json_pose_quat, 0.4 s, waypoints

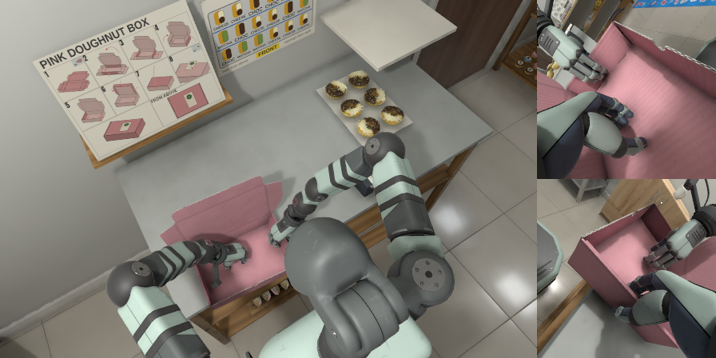R 417 -114 828, -2 -14 -99, 13 98 -14, 21, tips 13 33 105, 18 67 106, 4 67 105, -10 66 102. L 439 62 819, 1 15 -99, 2 99 15, 32, tips 13 -18 105, 18 -64 106, 3 -61 106, -11 -61 102. Base. Camera 28 95 1987, 46 -21 -86, -51 -86 -7
{"right": {"position": [0.417, -0.114, 0.828], "rotation": [0.003, -0.065, -0.995, 0.070], "gripper": 0.021, "thumb": [0.013, 0.033, 0.105], "index": [0.018, 0.067, 0.106], "middle": [0.004, 0.067, 0.105], "ring": [-0.010, 0.066, 0.102]}, "left": {"position": [0.439, 0.062, 0.819], "rotation": [0.004, 0.009, 0.997, 0.077], "gripper": 0.032, "thumb": [0.013, -0.018, 0.105], "index": [0.018, -0.064, 0.106], "middle": [0.003, -0.061, 0.106], "ring": [-0.011, -0.061, 0.102]}, "base": [0.000, 0.000, 0.000]}

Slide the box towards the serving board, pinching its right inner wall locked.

{"right": {"position": [0.417, -0.115, 0.826], "rotation": [0.006, -0.067, -0.995, 0.070], "gripper": 0.000, "thumb": [0.016, 0.054, 0.094], "index": [0.017, 0.053, 0.103], "middle": [0.004, 0.060, 0.104], "ring": [-0.010, 0.063, 0.102]}, "left": {"position": [0.438, 0.066, 0.812], "rotation": [0.004, 0.009, 0.996, 0.087], "index": [0.017, -0.064, 0.106], "middle": [0.004, -0.061, 0.106]}, "base": [0.000, 0.000, 0.001]}
